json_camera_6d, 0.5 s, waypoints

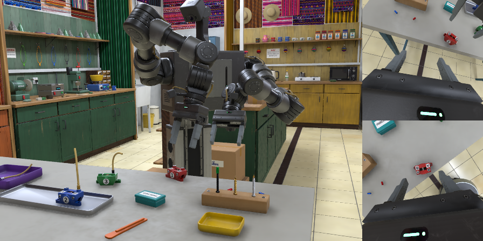R 6 67 1121, -25 96 -10, -68 -10 73, 80. L 149 69 1207, -23 77 -60, -95 -3 32, 80. Camera 347, -2 -99 -15
{"right": {"position": [0.006, 0.067, 1.121], "rotation": [-0.690, -0.251, -0.679, -0.679, -0.100, 0.728], "gripper": 0.080}, "left": {"position": [0.149, 0.069, 1.207], "rotation": [-0.230, -0.641, -0.732, -0.946, -0.030, 0.323], "gripper": 0.080}}

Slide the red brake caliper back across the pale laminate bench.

{"right": {"position": [-0.012, 0.159, 1.118], "rotation": [-0.690, -0.250, -0.679, -0.679, -0.100, 0.727], "gripper": 0.080}, "left": {"position": [0.149, 0.069, 1.207], "rotation": [-0.230, -0.641, -0.732, -0.946, -0.030, 0.323], "gripper": 0.080}}
